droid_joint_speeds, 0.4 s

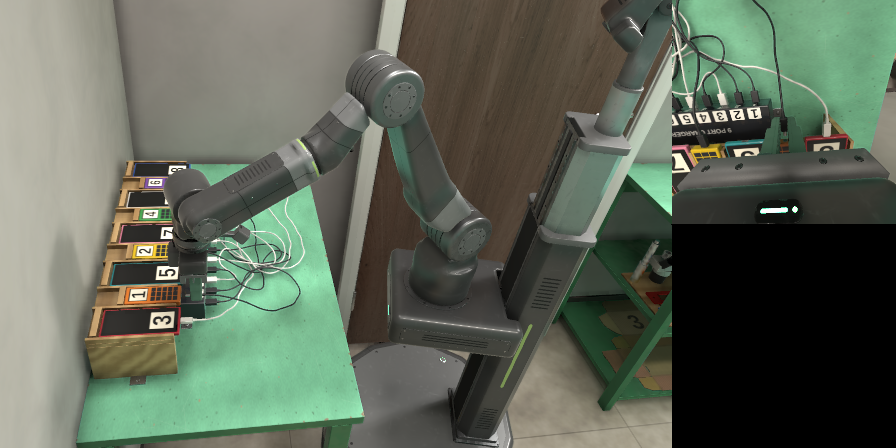R joints -31 42 71 0 67 18, 575 237 116, 0 0 -100, -24 97 0, 10. Torso joints 357. Camera 335 989 895, -1 -79 -61, -99 -7 11

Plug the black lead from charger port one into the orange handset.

[0.02, 0.05, -0.09, 0.00, 0.02, 0.00, 1.00, 0.000]
